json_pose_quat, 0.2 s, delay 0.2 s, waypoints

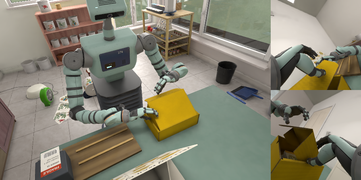R 518 34 886, 22 77 -60, 45 46 76, 42, tips 13 12 104, 18 67 105, 4 67 105. L 435 111 955, 22 -77 -60, -46 46 -76, 50, tips 12 -8 104, 17 -71 105, 3 -70 105. Base. Camera 1004 -217 1467, -75 27 -60, 41 91 -9
{"right": {"position": [0.518, 0.034, 0.886], "rotation": [0.011, -0.260, -0.855, -0.449], "gripper": 0.042, "thumb": [0.013, 0.012, 0.104], "index": [0.018, 0.067, 0.105], "middle": [0.004, 0.067, 0.105]}, "left": {"position": [0.435, 0.111, 0.955], "rotation": [0.011, 0.261, -0.854, 0.450], "gripper": 0.050, "thumb": [0.012, -0.008, 0.104], "index": [0.017, -0.071, 0.105], "middle": [0.003, -0.070, 0.105]}, "base": [0.000, 0.000, 0.000]}

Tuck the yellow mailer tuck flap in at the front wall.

{"right": {"position": [0.518, 0.035, 0.884], "rotation": [0.012, -0.261, -0.857, -0.445], "gripper": 0.048, "thumb": [0.011, 0.004, 0.104], "index": [0.018, 0.064, 0.105]}, "left": {"position": [0.454, 0.092, 0.930], "rotation": [0.010, 0.263, -0.853, 0.450], "gripper": 0.049, "thumb": [0.013, -0.008, 0.104]}, "base": [0.000, -0.001, 0.000]}
